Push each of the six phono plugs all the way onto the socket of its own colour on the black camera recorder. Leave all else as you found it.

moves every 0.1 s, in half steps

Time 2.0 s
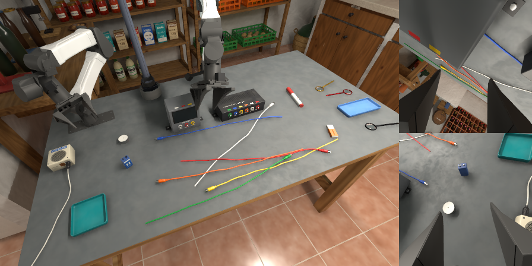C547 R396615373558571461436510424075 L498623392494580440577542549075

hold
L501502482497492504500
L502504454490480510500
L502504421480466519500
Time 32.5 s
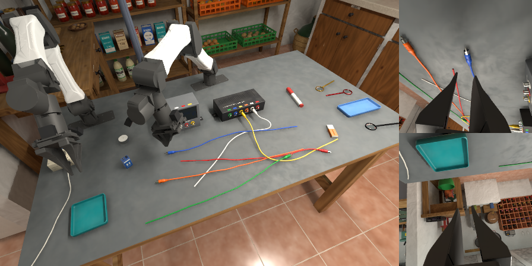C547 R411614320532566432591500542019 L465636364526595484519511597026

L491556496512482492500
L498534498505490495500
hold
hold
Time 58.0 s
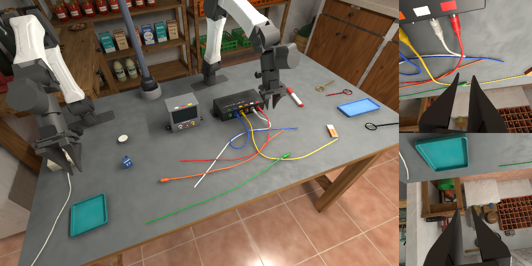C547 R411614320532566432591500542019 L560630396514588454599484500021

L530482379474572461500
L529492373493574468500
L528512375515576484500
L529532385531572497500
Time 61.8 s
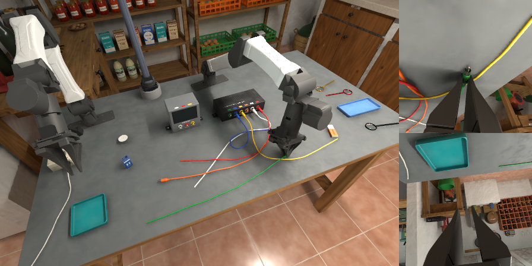C547 R411614320532566432591500542019 L568648357481591464561482423010

L495456505492482497500
L490434508481470493500
L483426513467460490500
L469424525457452490500
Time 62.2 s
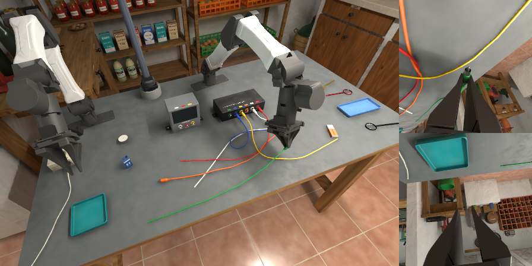C547 R411614320532566432591500542019 L566638358492587451572471437010

L451432538452450496500
L427450554454448508500
L409472567462446522500
L400490574482446535500
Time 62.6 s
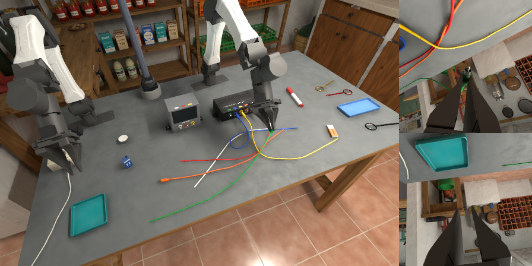C547 R411614320532566432591500542019 L552627368512568427591463480010

L400504572502450543500
L409516565522454547500
L422526561539456545500
L437540556548458541500
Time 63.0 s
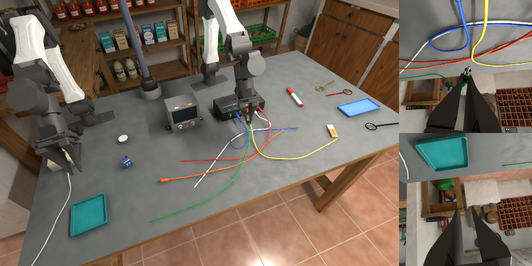C547 R411614320532566432591500542019 L535631380510582443600492506010

L450548550549458533500
L464552544546458526500
L475550540541460520500
L479540539530468513500
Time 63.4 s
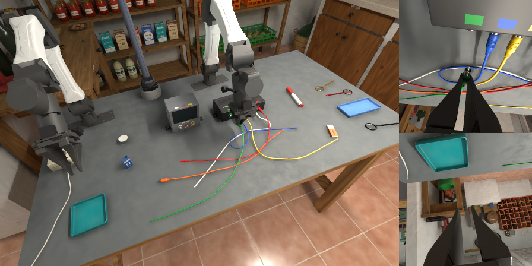C547 R411614320532566432591500542019 L529641389506596471595503531010

L483526540519478507500
L488512534509488504500
L491506529
L493502517
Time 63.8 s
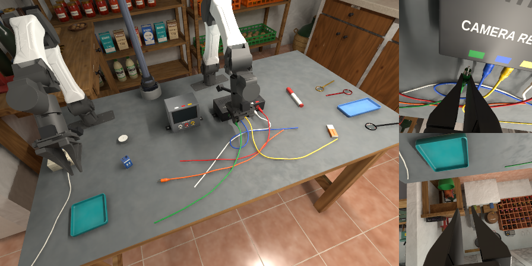C547 R411614320532566432591500542019 L526643395506597478592504538010

hold
L500500502
hold
L500500502
L499498508
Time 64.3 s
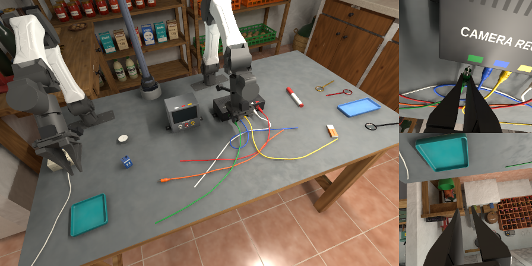C547 R411614320532566432591500542019 L526643395505597478592504538010

L496498513
L496498511
hold
hold
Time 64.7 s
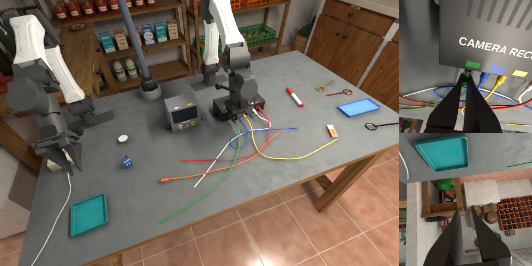C547 R411614320532566432591500542019 L525643397505597478592504538010

hold
L500498502
L498498510502498500500
L491502529509498504500
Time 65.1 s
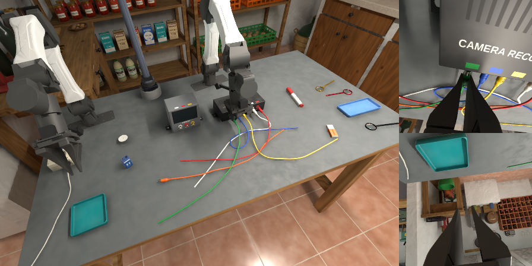C547 R411614320532566432591500542019 L525643398505597478592504539010

L484504546517500505500
L483502548519500505500
L486500542517500505500
hold
hold
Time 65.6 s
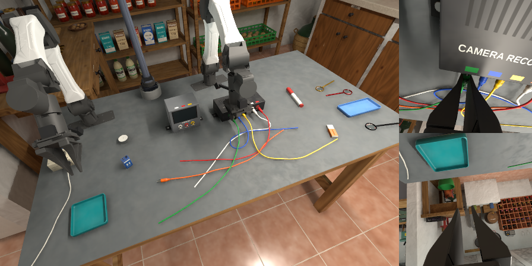C547 R411614320532566432591500543019 L524643399505598479592504539010

L474500577530500512500
L461496619548500517500
L447486663567500522500
L436476702586500530500
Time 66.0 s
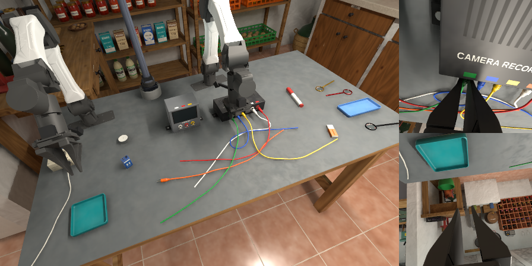C547 R411614320532566432591500542019 L523643403504598482592504539010

L433474703588502530500
L437474694584502529500
L452482644563500521500
L470494590538500513500
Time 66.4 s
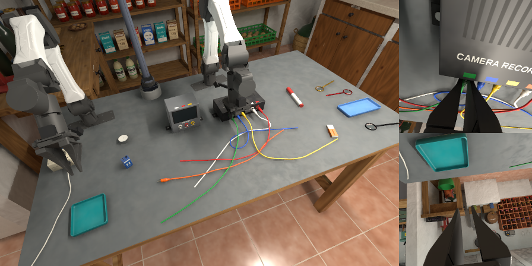C547 R411614321532566432591500543019 L523643403504598481592504539010

L490498535513500504500
L507496485492500497500
L510496475491500496500
L510498477491500496500
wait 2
L504498489494500497500
L503498496498500498511
hold
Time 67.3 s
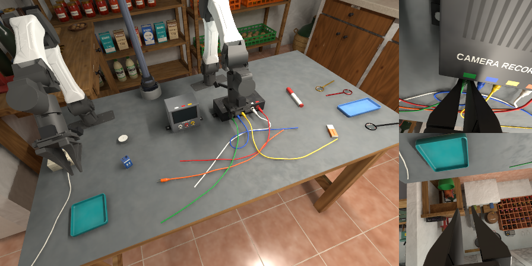C547 R411614320532566432591500542019 L524643401505598479592504539014

L503498496
hold
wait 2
L502476488496496499500
L500452478492490499500
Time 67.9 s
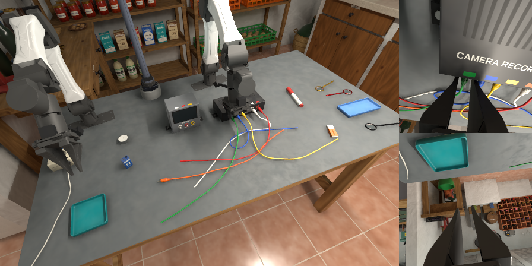C547 R411614320532566432591500542019 L524642401505597478592504539021

L495430469480478498500
L485422461469470501500
L469420444455464504500
L452424425444462508500
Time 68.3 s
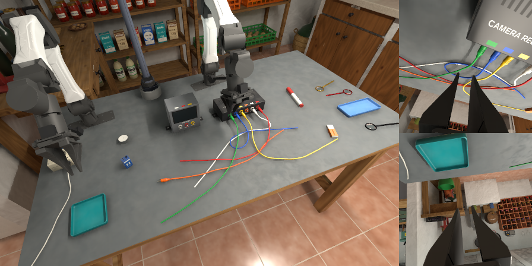C547 R411614320532566432591500542019 L521628393510592461584513553021

L433436411438464515500
L418452404439470524500
L410470403446474531500
L403482404457476537500
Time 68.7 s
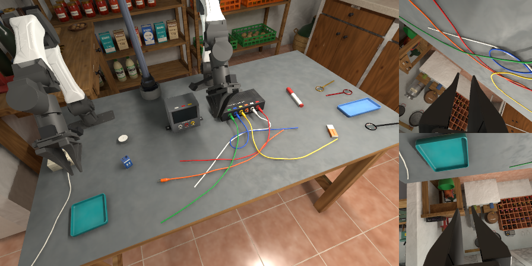C547 R411614320532566432591500543019 L509619377511574434570542558021

L401490407472476542500
L400500409488476545500
L400508413504474543500
L399516415519472542500
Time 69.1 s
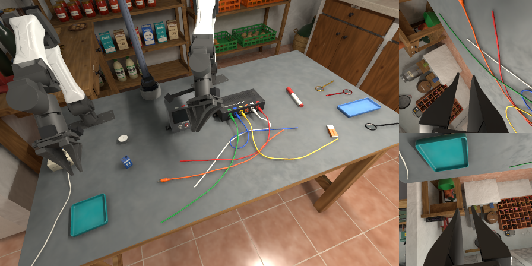C547 R411614320532566432591500543019 L488618358503566425541568561021

L401526417532470536500
L406540422543466532500
L420564437548462525500
L431586453549458519500
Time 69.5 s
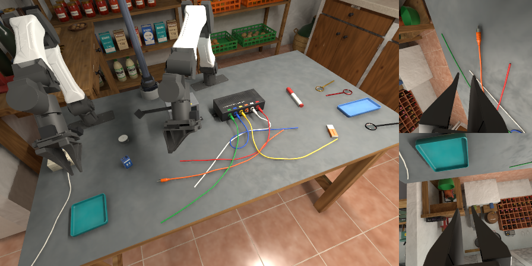C547 R411614321532566432591500543019 L472622344501580440515560579021

L451592469545460512500
L467584478535464506500
L480568484522474504500
L492554488512482502500
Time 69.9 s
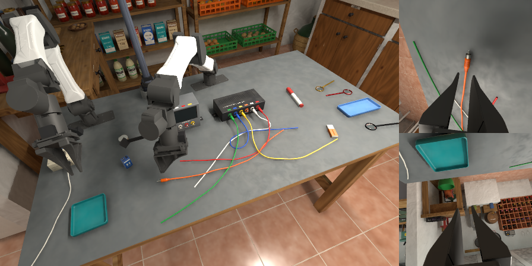C547 R411614320532566432591500542019 L463639337506593464488536592021

L495532493
L499514496502496500500
hold
hold
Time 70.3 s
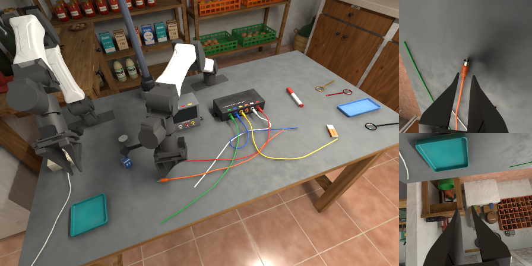C547 R411614320532566432591500542019 L462643336507594467484534593021

L501510494500494500500
L502518490500490500500
L502520490
L501516492
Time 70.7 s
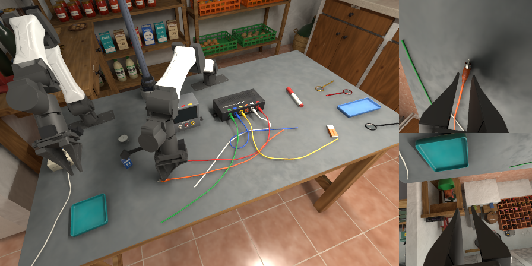C547 R411614321532566432591500543019 L463646335508594467481534592021

L499510496500498500500
L498506498
hold
hold
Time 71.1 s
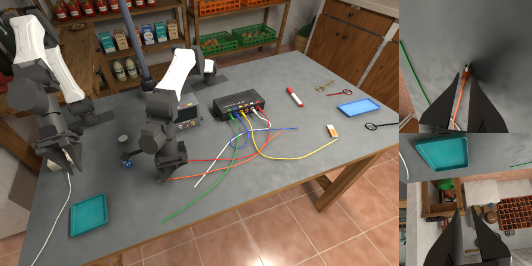C547 R411614320532566432591500543019 L463647334508594467480534592021

L500500498500500498494
L500502498
L500504498
L500506498
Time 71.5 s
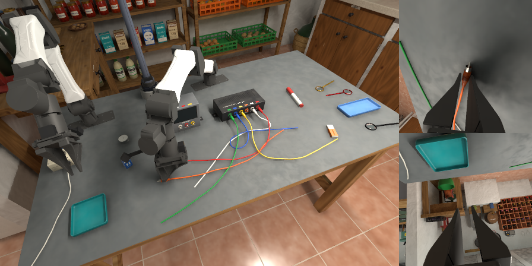C547 R411614320532566432591500543019 L463647334509594467480534592015

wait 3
L500506498
L500510498500500500485
hold
L498508498
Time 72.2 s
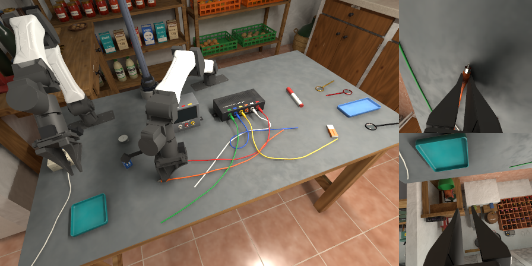C547 R411614321532566432591500543019 L463648334509594467480534592010

hold
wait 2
L504482501498508500500
L509452506492516497500
L518418513481528495500
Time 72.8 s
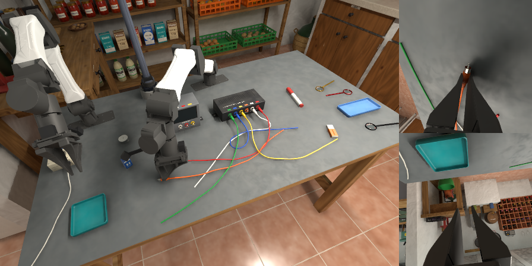C547 R411614321532566432591500543019 L464645334508594466485535592010

L531396520469536492500
L555392534460542487500
L574402550454542482500
L596426564456538474500
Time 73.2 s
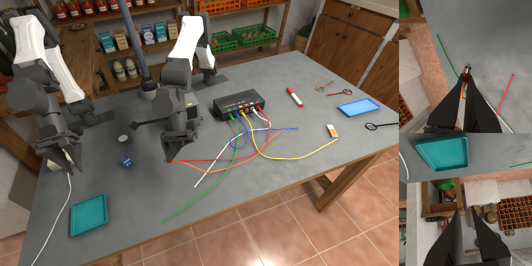C547 R411614321532566432591500543019 L473625340503582442510557581010

L610450568459532468500
L615470571468528464500
L619480574477524459500
L621488576490522455500
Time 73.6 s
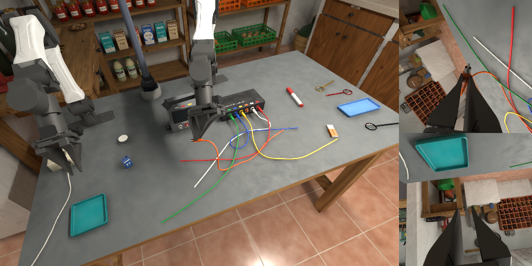C547 R411614321532566432591500543019 L494618353507565425539568562010

L621494576504520454500
L619502576520518457500
L616508578533518461500
L614516581546520470500
